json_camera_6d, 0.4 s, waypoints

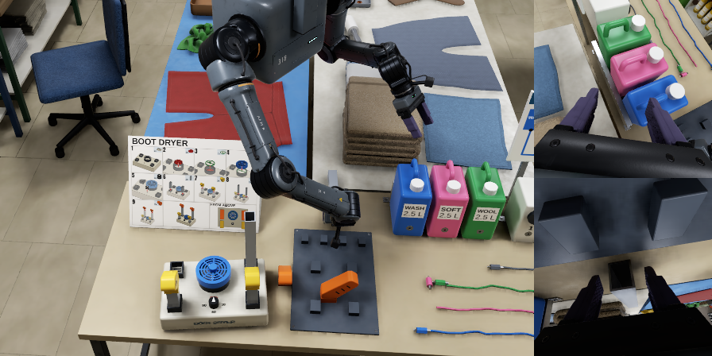R 226 128 2040, 0 10 99, -100 -2 1, 62. L 480 -157 1933, 50 82 29, -59 56 -58, 70. Base. Camera 2383, 0 -72 -69
{"right": {"position": [0.226, 0.128, 2.040], "rotation": [-0.021, 0.994, -0.103, -1.000, -0.020, 0.006], "gripper": 0.062}, "left": {"position": [0.480, -0.157, 1.933], "rotation": [0.637, -0.123, -0.761, -0.586, 0.564, -0.582], "gripper": 0.070}, "base": [0.000, 0.000, 0.000]}

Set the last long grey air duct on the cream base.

{"right": {"position": [0.226, 0.128, 2.040], "rotation": [-0.023, 0.994, -0.105, -1.000, -0.022, 0.005], "gripper": 0.022}, "left": {"position": [0.481, -0.157, 1.933], "rotation": [0.637, -0.123, -0.761, -0.586, 0.564, -0.582], "gripper": 0.070}, "base": [0.000, 0.000, 0.000]}
